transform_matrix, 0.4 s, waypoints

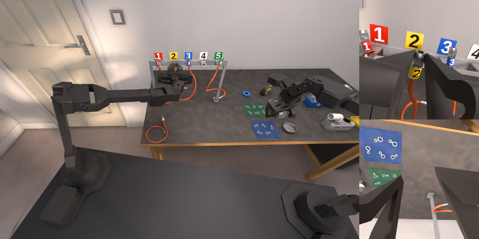R 370 -302 1036, 26 12 -96, -55 83 -4, 40. L 518 142 1136, 98 18 3, 18 -98 -7, 13. Camera -130 13 1504, 65 11 -75, 16 -99 0
right matrix: -0.794 -0.551 0.258 0.370 -0.539 0.833 0.123 -0.302 -0.283 -0.041 -0.958 1.036; gripper: 0.040
left matrix: -0.019 0.182 0.983 0.518 -0.070 -0.981 0.181 0.142 0.997 -0.065 0.032 1.136; gripper: 0.013

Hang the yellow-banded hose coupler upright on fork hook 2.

right matrix: -0.792 -0.552 0.259 0.370 -0.540 0.833 0.122 -0.302 -0.283 -0.043 -0.958 1.036; gripper: 0.039
left matrix: -0.037 0.182 0.983 0.525 -0.073 -0.981 0.179 0.144 0.997 -0.065 0.050 1.141; gripper: 0.009
